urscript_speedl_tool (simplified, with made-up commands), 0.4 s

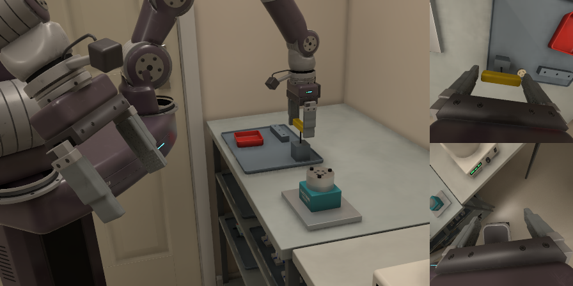R -109 223 434, 48 87 -10, -34 8 -94, 94. L 204 406 1064, -1 100 -1, -19 1 98, 94. Base. Camera 503, -3 38 92, 100 7 0

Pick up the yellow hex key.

right: speedl(in_tool([0.000, 0.000, 0.000, 0.00, 0.00, 0.00]), a=5)
right: rq_move(0)
left: speedl(in_tool([0.001, -0.001, -0.003, 0.00, 0.01, -0.02]), a=5)
left: rq_move(79)
set_base([0.000, 0.000, 0.000])
